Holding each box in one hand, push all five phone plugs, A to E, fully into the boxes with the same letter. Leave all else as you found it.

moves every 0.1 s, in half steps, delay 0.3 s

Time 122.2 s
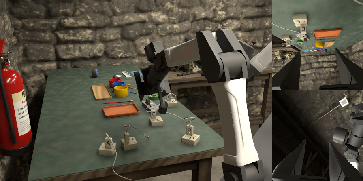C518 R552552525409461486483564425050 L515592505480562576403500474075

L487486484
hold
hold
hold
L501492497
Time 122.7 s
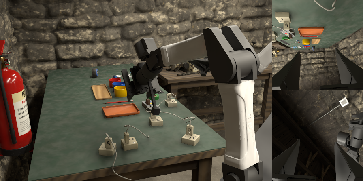C518 R552552525409461486483564425075 L503586492469558575408499462075

hold
hold
hold
hold
hold
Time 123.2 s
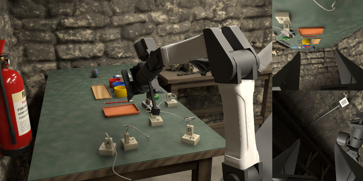C518 R552552525409461486483564425075 L503586492469559575408499462075

hold
hold
hold
hold
hold
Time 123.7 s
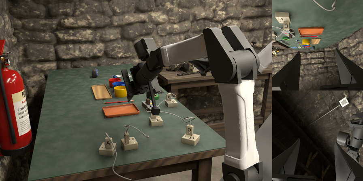C518 R552552525409461486483564425075 L503586492469559575408499462075

done
